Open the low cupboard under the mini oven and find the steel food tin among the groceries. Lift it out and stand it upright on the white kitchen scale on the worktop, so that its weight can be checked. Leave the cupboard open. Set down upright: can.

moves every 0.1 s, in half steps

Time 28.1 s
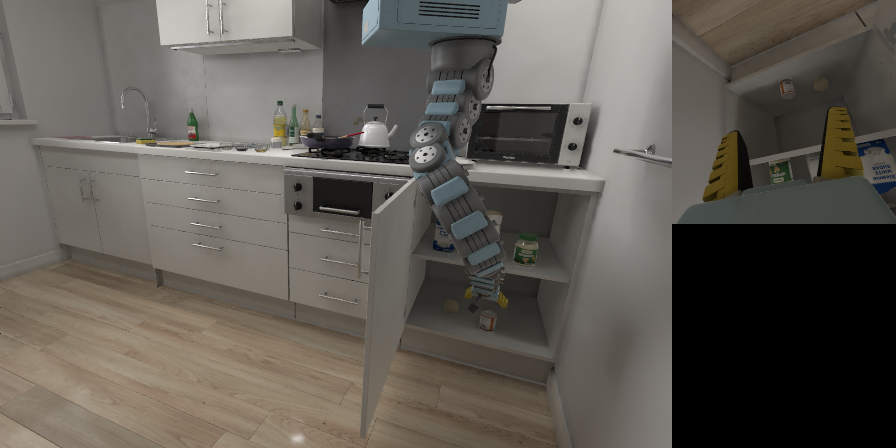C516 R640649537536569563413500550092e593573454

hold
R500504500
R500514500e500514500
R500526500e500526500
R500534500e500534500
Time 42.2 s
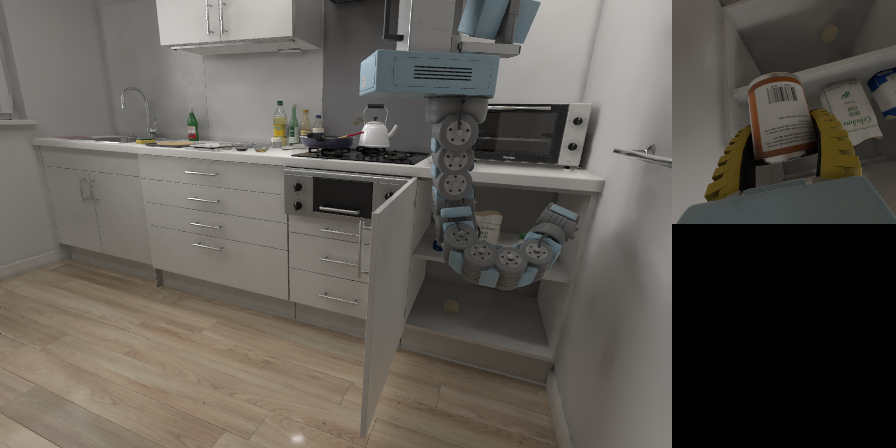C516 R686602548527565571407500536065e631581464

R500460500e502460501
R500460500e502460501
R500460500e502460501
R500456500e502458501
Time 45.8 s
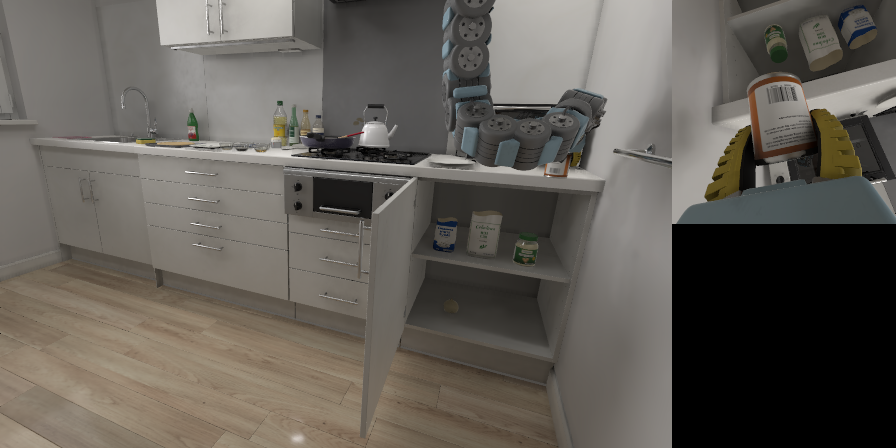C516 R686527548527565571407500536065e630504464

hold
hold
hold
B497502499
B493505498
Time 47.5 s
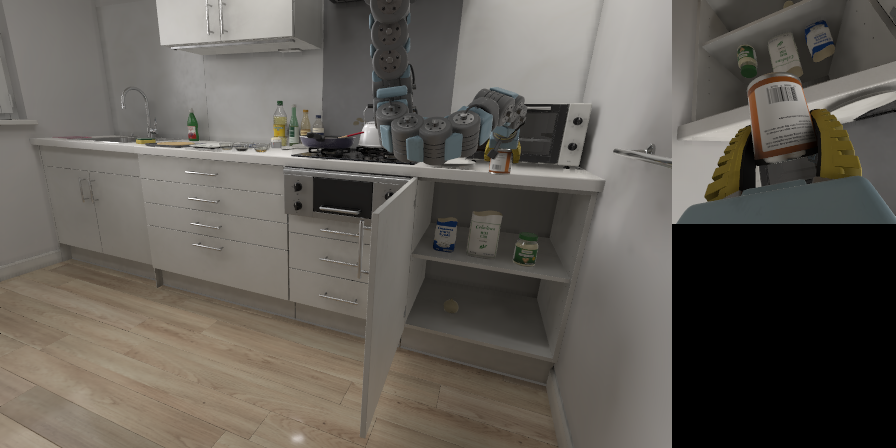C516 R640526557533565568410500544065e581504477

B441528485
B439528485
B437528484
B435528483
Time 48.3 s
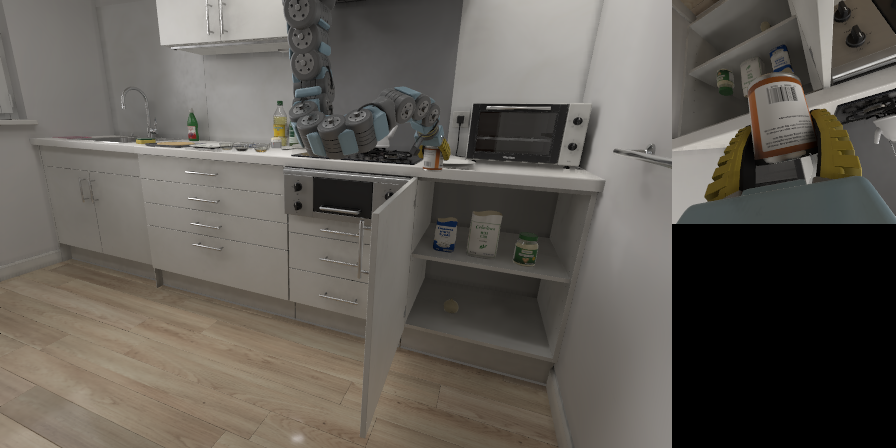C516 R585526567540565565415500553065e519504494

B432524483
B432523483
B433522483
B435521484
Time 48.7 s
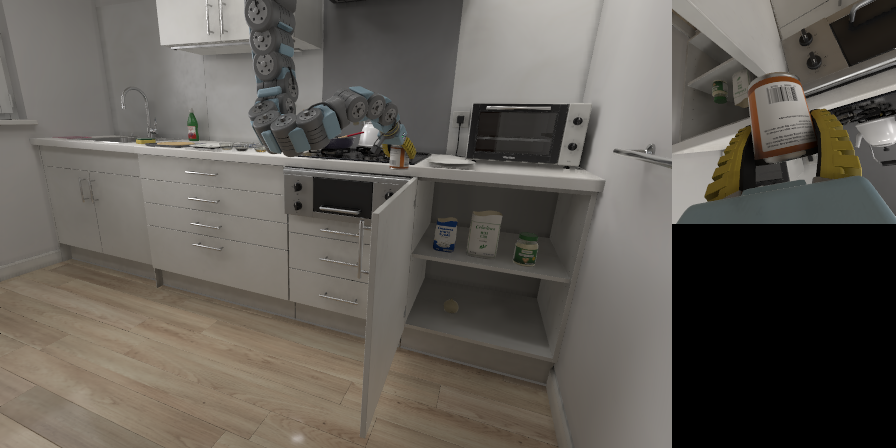C516 R557526572544565563418500557065e487504503

B437519485
B438517485
B441516485
B444515486
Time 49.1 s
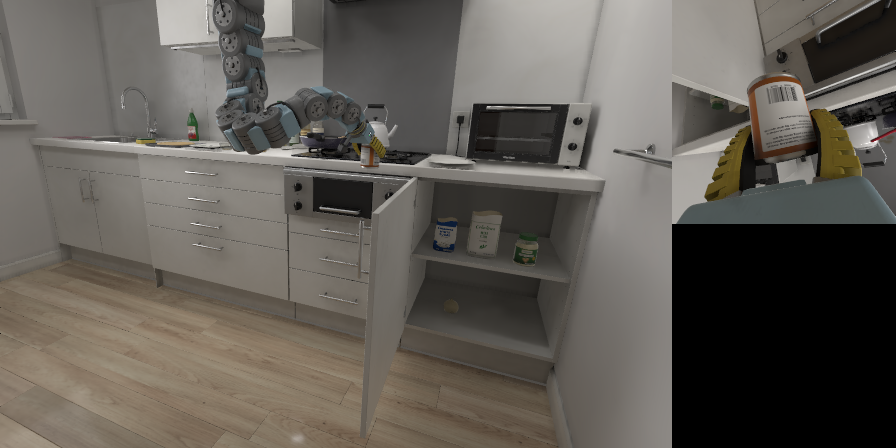C516 R532526576546565561421500561065e458504511

B448513488
B452511489
B455510489
B459509490
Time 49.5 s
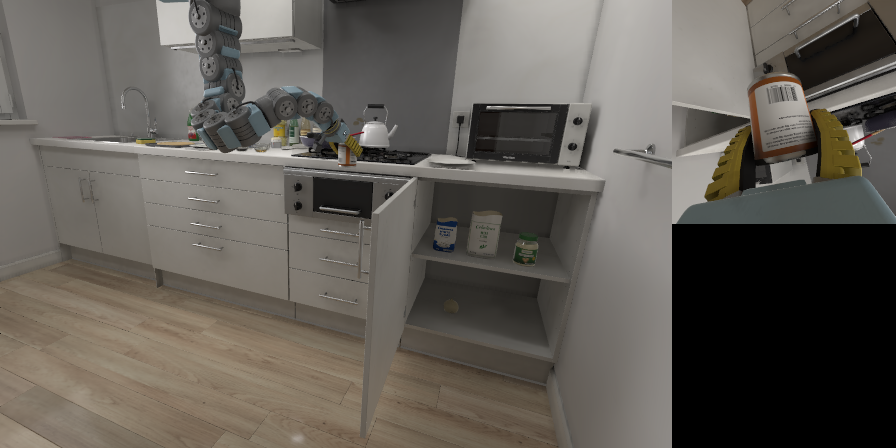C516 R512526580548565559423500564065e435504517

B464508491
B469507492
B474505494
B478504495
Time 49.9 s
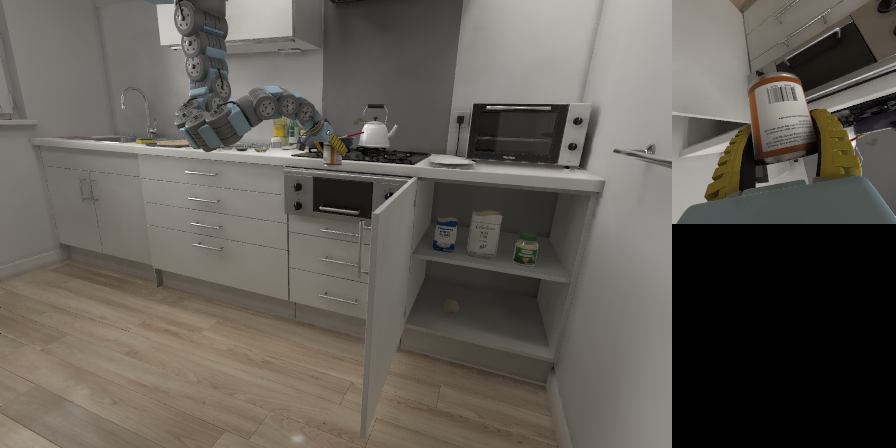C516 R500526582550565558424500566065e421504521

B483503496
B489502497
B495501499
B497500500
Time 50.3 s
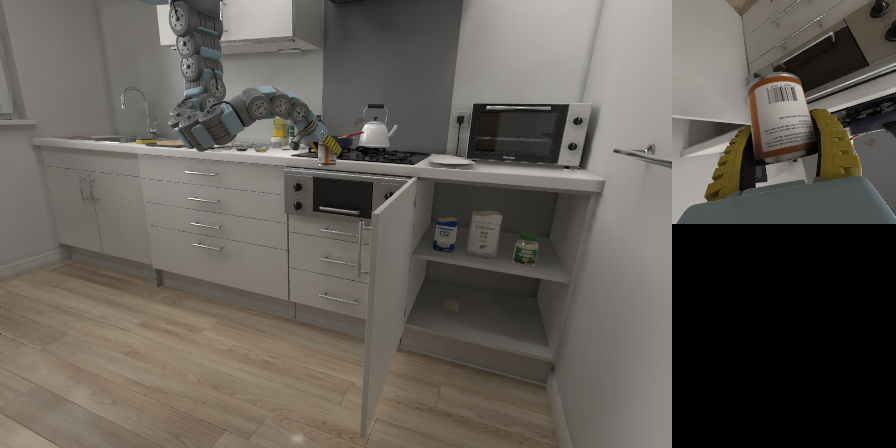C516 R496526582550565557425500566065e415504523

B495501500
B490502501
B484503502
B479504503
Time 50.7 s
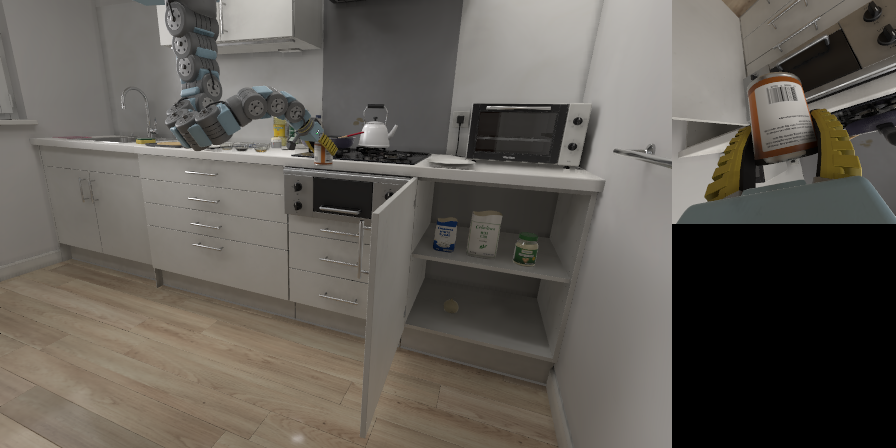C516 R492526585550565558425500566065e412504524

B474504503
B468505504
B463507504
B459508505
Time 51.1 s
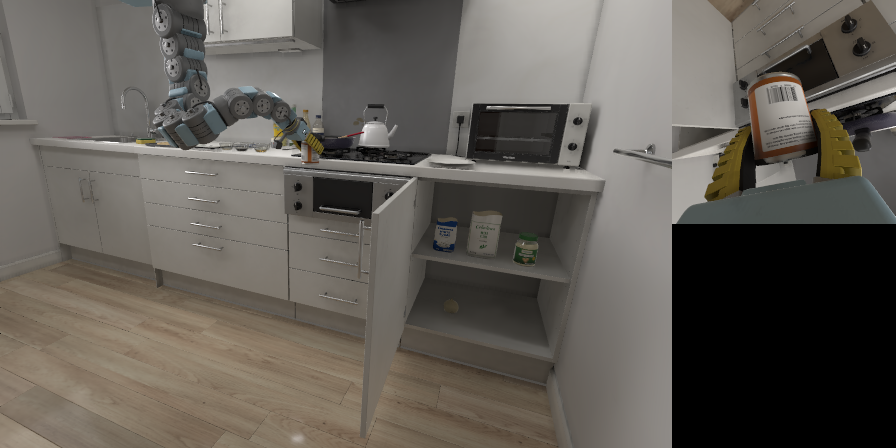C516 R478526592549565558424500565065e400504530

B455509506
B451510506
B447510506
B444511507
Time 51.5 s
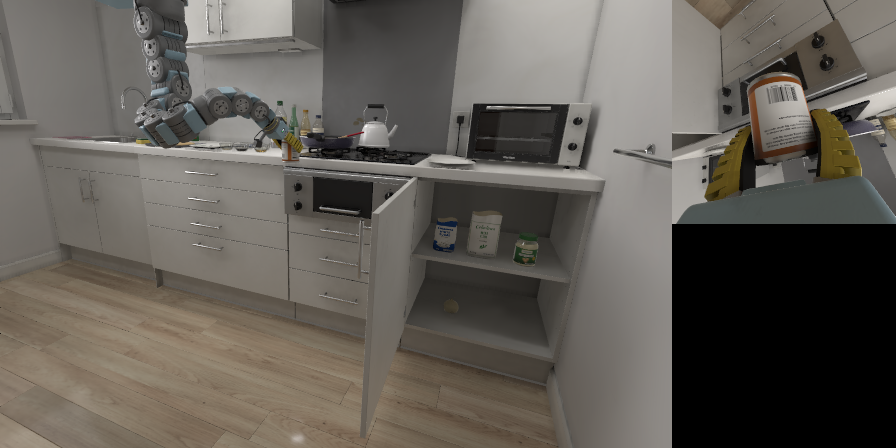C516 R457526603548565559423500563065e381504539

B441513508
B438514508
B435514508
B433515508
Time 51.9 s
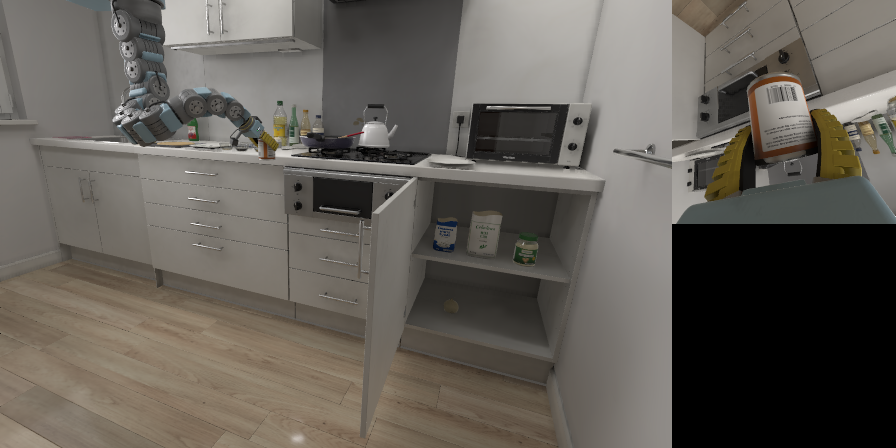C516 R430526618547565560421500561065e356504551

B431516508
B430517509
B430518509
B429518509
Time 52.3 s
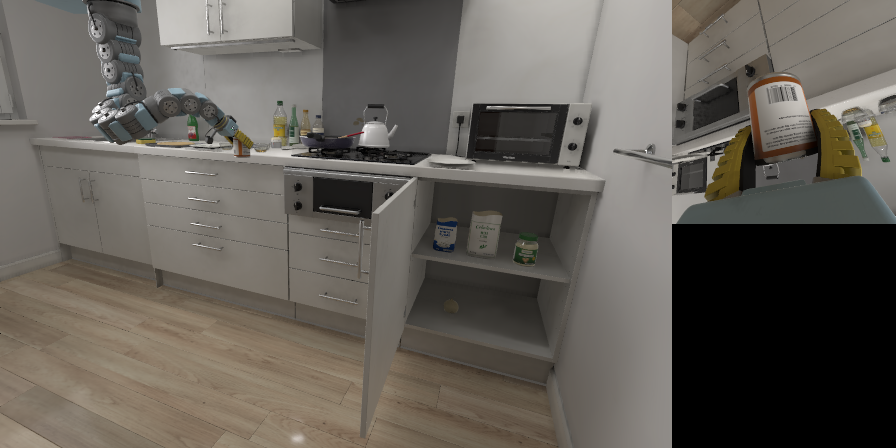C516 R401526634545565562419500559065e329504565

B429518509
B430519509
B430520508
B431520508
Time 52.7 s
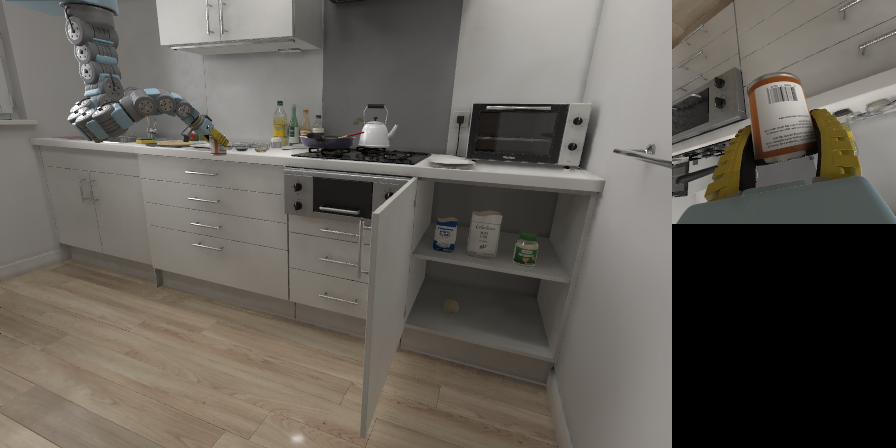C516 R370526649543565563418500557065e300504579

B433520509
B435519509
B437519508
B440519507
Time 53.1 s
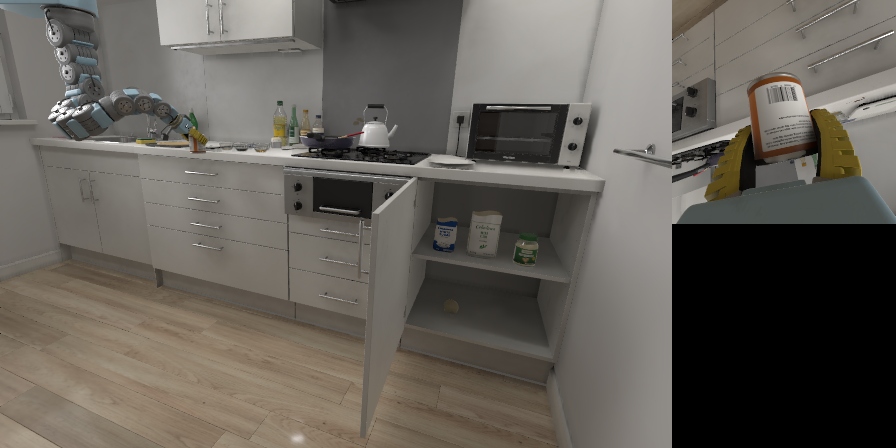C516 R343526664542565564416500555065e274504592

B443518507
B446518507
B450517506
B454516506
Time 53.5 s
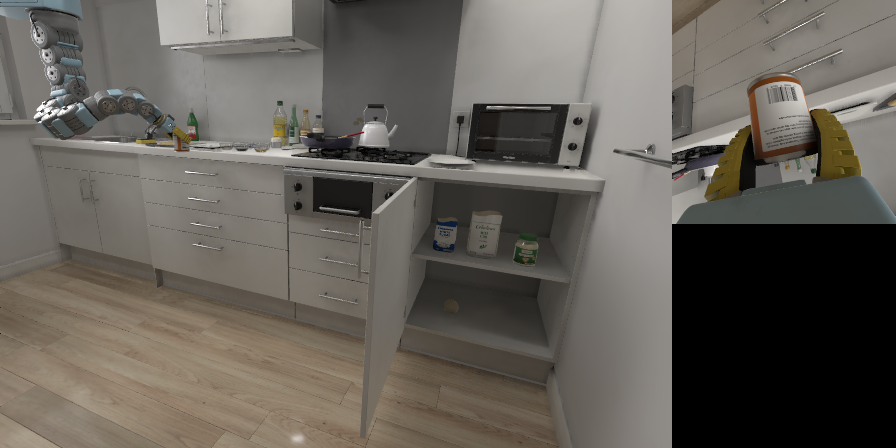C516 R320526676541565565415500553065e251504603

B458515506
B462513505
B466511504
B471510503
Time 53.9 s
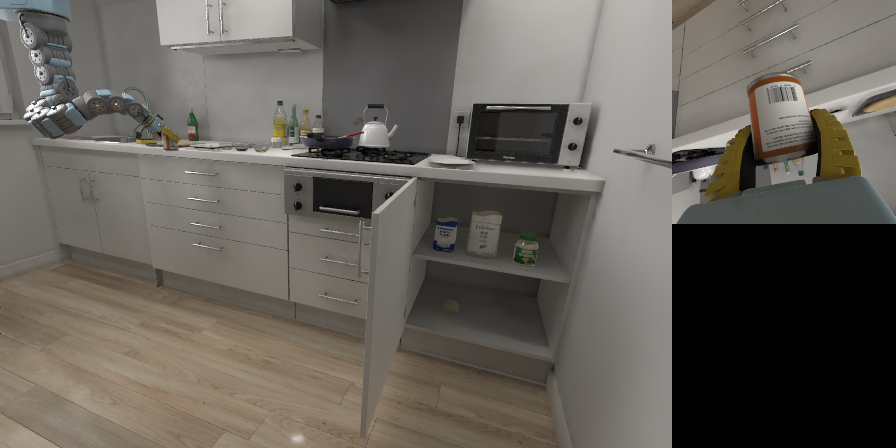C516 R303526685540565565415500552065e235504611

B476509503
B481507503
B487505502
B492503501
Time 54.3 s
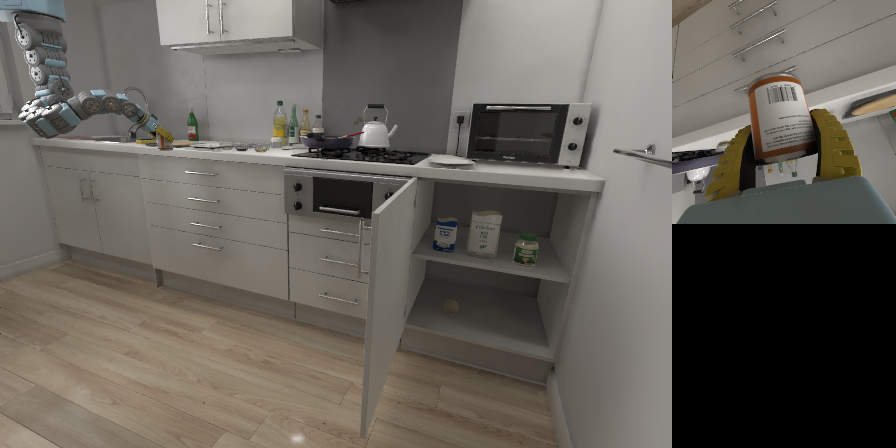C516 R296526689539565565414500552065e227504615

hold
hold
hold
R523486517500496500500
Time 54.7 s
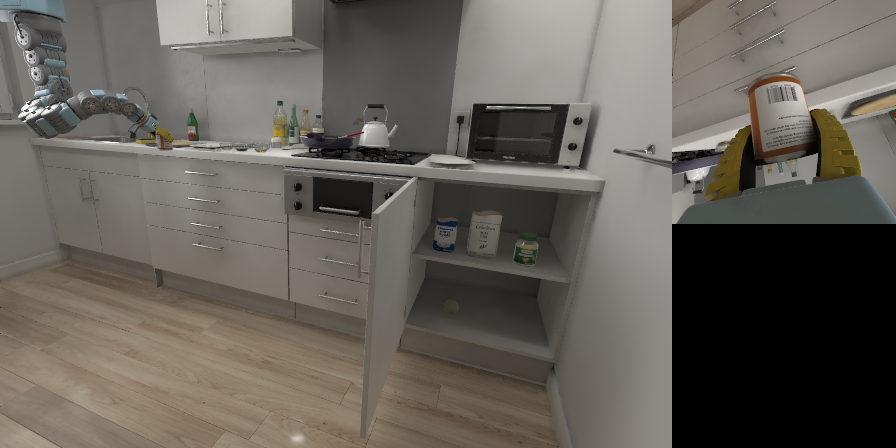C516 R296526689539565566414500551065e226504615

R544474536500494500500
R559460555498494499500
R554454564
R547446573e580462546
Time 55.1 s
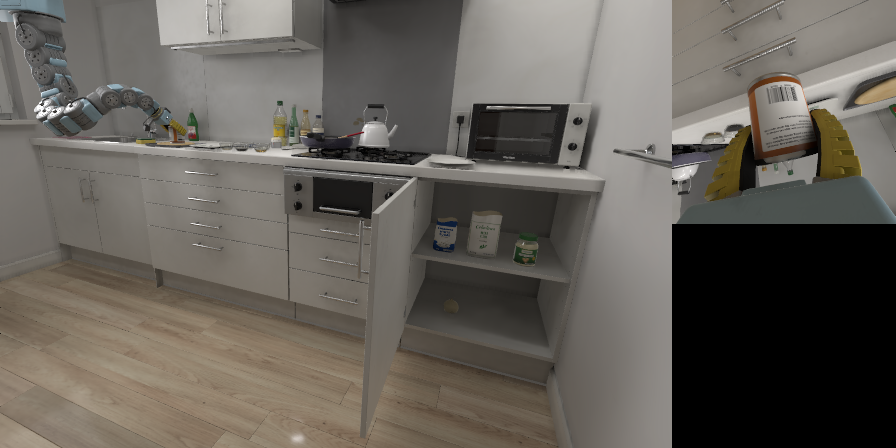C516 R308517702536565567412500548065e244501623

R535444581e570460552
R527450588500504500500e560464560
R522456594500506500500e554466568
R514468599500506500500e544476574
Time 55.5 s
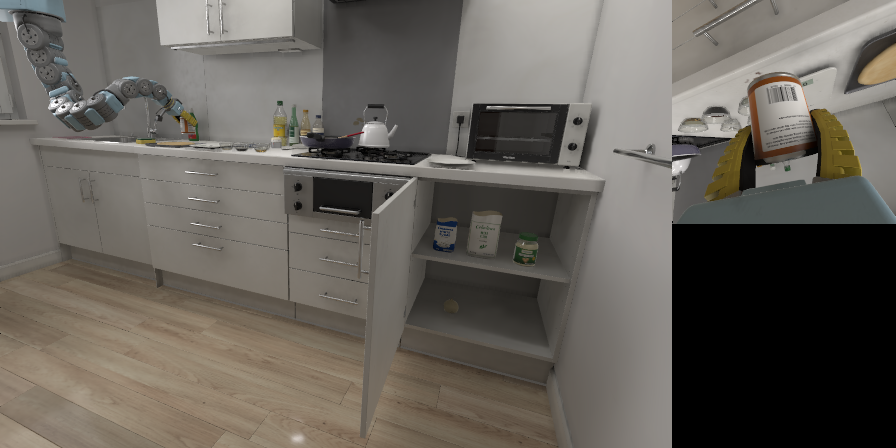C516 R314507721538565566413500550065e258493636

R512476602501506498500e538480580
R512484602501508498500e533484586
R511488602500510500500e526486590
R509494601500510500500e518492592
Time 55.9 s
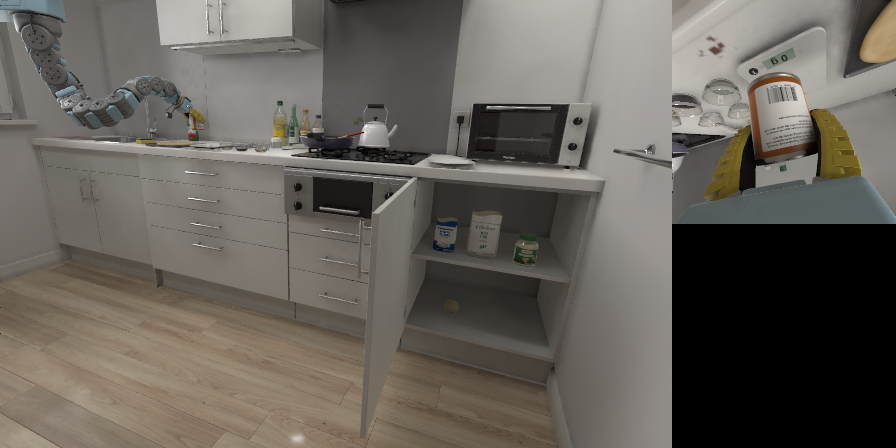C516 R316504744541565564416500555065e266489655

R508498598501510498500e512494591
R511508588500510500500e506500585
R516520575498510499500
R523534563
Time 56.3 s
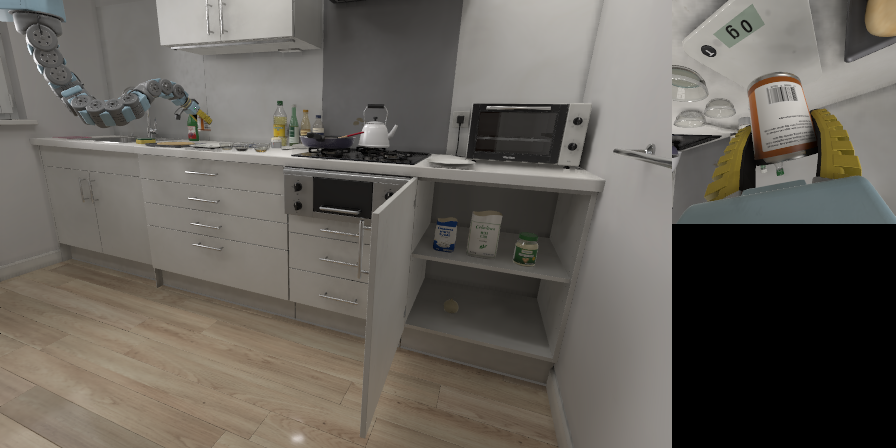C516 R319507763545565561420500560065e267489675

R529546552500504500500
R532546538
R527542531
R522534523
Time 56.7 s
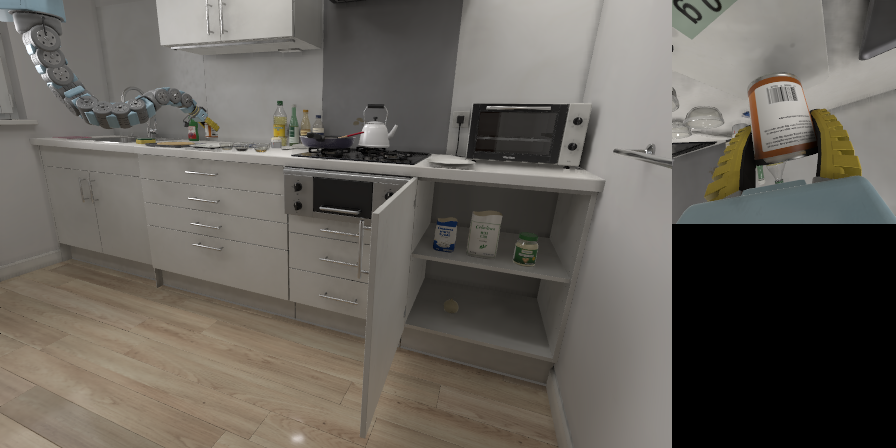C516 R325517772546565561420499560065e267494687

R518528517
R510512508
hold
R503500495
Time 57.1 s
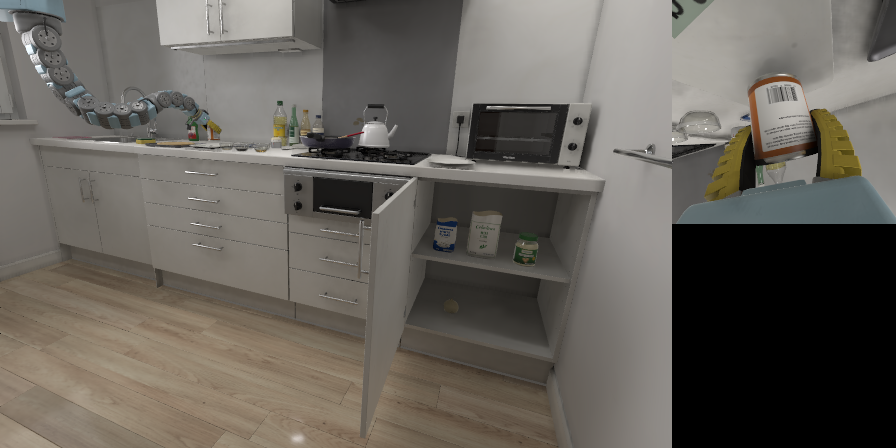C516 R327519774546565561421500561065e267496690

R504500497
hold
R501504498
R501508498
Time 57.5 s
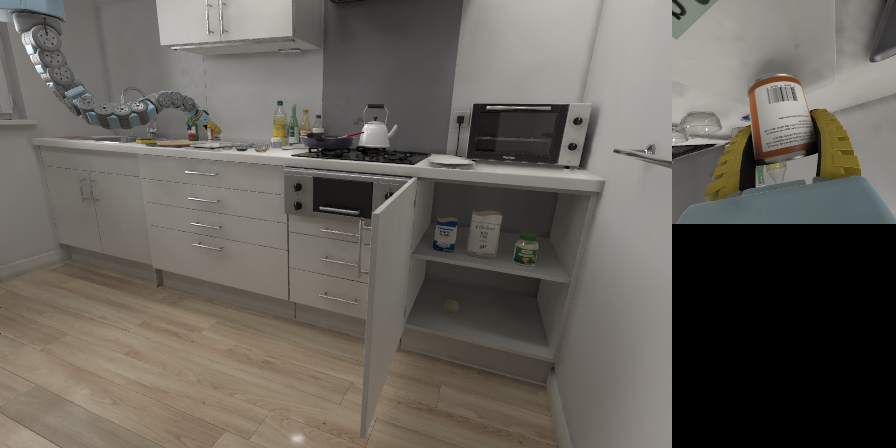C516 R327520774546565560421500561065e267496690

R501510498
R501510498
R501510498
R500510500
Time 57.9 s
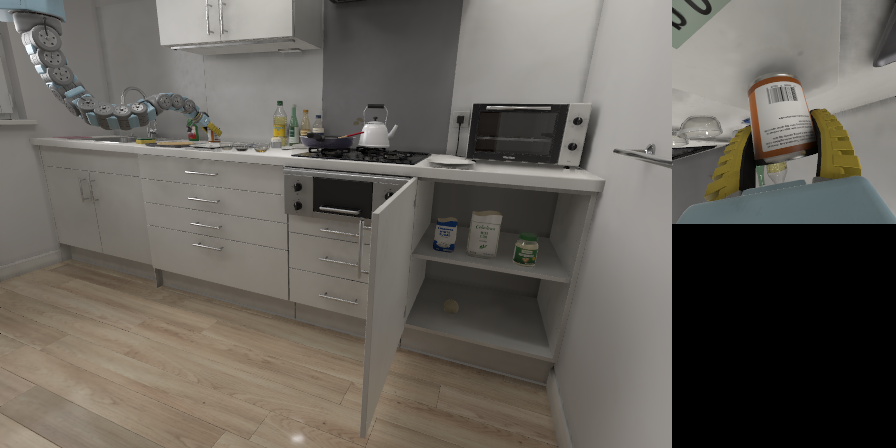C516 R327522774546565561421500561065e266498690

R500510500
R501508498
R501506498
R500506500
